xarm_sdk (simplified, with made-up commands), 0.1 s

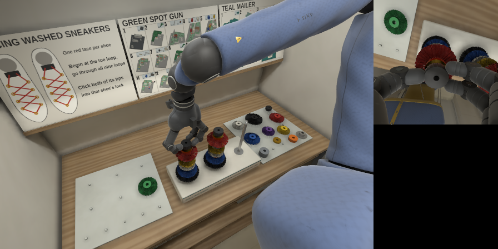R 509 -102 1043, -1 0 -100, 5 -100 0, 28, tips 0 -27 158, 15 23 160, -15 24 160. Base. Camera 152 131 1542, 61 -41 -68, -57 -82 -2
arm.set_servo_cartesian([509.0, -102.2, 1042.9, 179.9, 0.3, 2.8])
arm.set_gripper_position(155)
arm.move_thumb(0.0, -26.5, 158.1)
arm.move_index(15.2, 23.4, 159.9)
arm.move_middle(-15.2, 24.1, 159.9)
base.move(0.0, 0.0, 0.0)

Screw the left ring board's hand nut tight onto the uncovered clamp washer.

arm.set_servo_cartesian([508.0, -101.8, 1042.1, 179.9, 0.4, -20.7])
arm.set_gripper_position(74)
arm.move_thumb(0.0, -18.7, 154.3)
arm.move_index(15.2, 14.5, 156.0)
arm.move_middle(-15.2, 16.4, 156.9)
base.move(-0.1, 0.0, 0.0)
